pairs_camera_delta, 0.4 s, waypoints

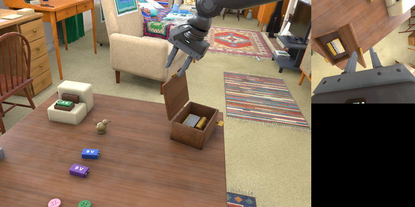R 61 -112 799, -38 71 60, -79 -58 18, 38. Camera 511, 5 -87 -50

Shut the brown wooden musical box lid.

position x=+25 y=+30 z=+2 rotation rx=+1.2 ry=-1.3 rz=+2.5
